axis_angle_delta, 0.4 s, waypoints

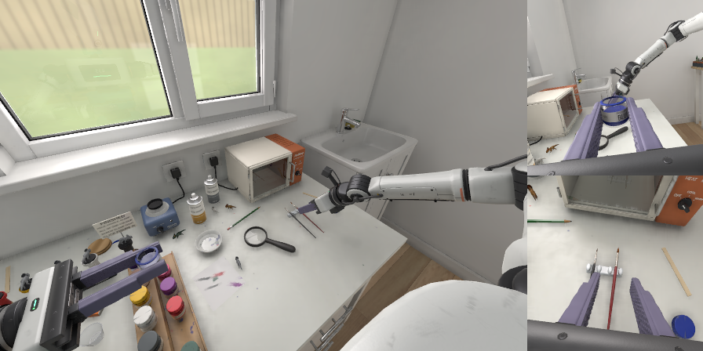R 503 -507 55, 64 0 -77, 0 -100 0, 48. L 430 -11 252, 0 -100 0, -100 0 0, 36. Base. Head -35 34. Camera 143 -51 580, 68 -47 -56, -57 -82 0

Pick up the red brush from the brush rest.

right position: 0.0 0.0 -3.7; gripper: 2.4
left position: -0.1 0.0 0.0; rotation: 0.93 -0.15 -0.34 0.1; gripper: 0.0
base: -0.1 0.0 0.1
head: 0.5 -0.1
